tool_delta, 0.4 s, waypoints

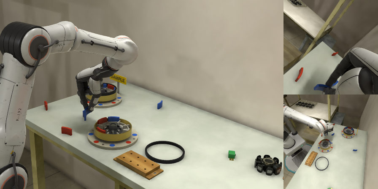R -180 594 1344, -5 100 6, -79 -8 60, 0, tips 22 55 176, 23 77 178, 9 64 89, -14 61 79, -31 60 72. Base. Camera 1544, 1 37 93, 100 -4 0

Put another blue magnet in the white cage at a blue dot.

R511457498501505466500t501510497i502490496m500499500r500500500l501500500 B500500500
